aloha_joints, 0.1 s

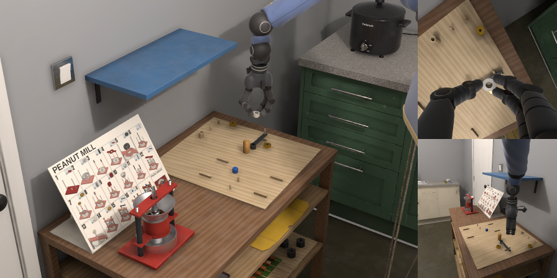R joints 89 82 -118 100 -60 -8 -95, 555 -710 942, 4 -5 -100, -93 -36 -2, 19, tips 0 -21 176, 15 21 178, -15 21 178. Torso joints 925. Base. Camera 715 1521 2129, 1 -86 -51, -100 0 -1
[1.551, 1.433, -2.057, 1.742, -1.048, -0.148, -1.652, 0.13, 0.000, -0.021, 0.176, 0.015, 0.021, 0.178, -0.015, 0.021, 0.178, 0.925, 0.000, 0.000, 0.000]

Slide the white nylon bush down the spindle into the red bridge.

[1.565, 1.444, -2.020, 1.900, -1.110, -0.243, -1.642, 0.03, 0.000, -0.012, 0.173, 0.015, 0.014, 0.176, -0.015, 0.014, 0.176, 0.925, 0.000, 0.000, 0.000]
